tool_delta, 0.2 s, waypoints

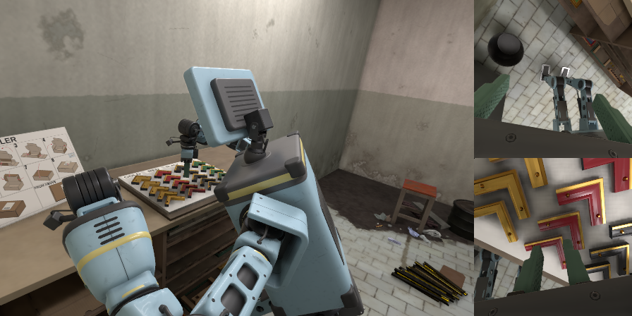R -171 507 1147, 0 100 1, -7 -1 100, 27. L -219 443 484, 4 97 25, 18 -26 95, 110. Base. Camera 1486, 4 34 94, 99 -11 0

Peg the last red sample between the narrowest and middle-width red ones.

R494365477501499501553 L501500500500500500500 B500501499
